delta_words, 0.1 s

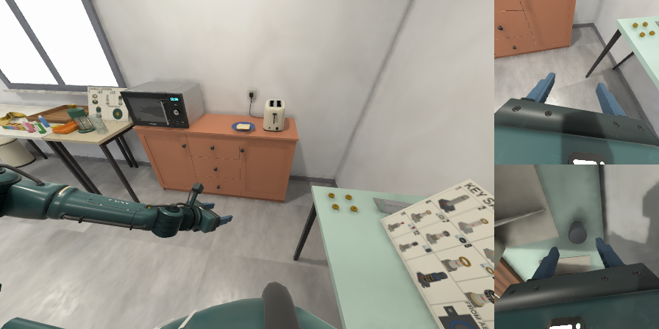R 753 498 -18, 0 100 -3, 99 -1 -15, 70. L -97 489 364, 47 64 61, 79 -1 -61, 78. Base. Camera 1404, 0 60 80, 100 0 0

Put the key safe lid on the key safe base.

R down 25 near 1 tipaway 0 L right 0 B500500500
